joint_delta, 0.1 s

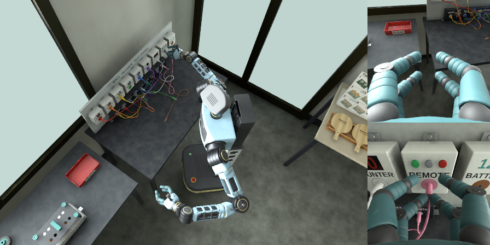R joints -36 21 72 110 60 -39 75, 277 -723 212, 75 -59 -29, -62 -78 0, 28, tips 19 -22 131, 19 22 131, -19 9 131, -19 -9 131. L joints -47 54 56 119 123 -64 31, 403 356 255, 58 -70 -42, -77 -64 0, 21, tips 19 19 131, 19 -19 131, -19 -19 131, -19 19 131. Torso joints 664. Base. Camera 343 672 1731, -7 -45 -89, -99 11 3

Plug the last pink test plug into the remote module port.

R499499501501501500499494t500503500i500497500m500514500r500487499 L500500500500500500500501t500500500i500500500m500500500r500500500 B500500500
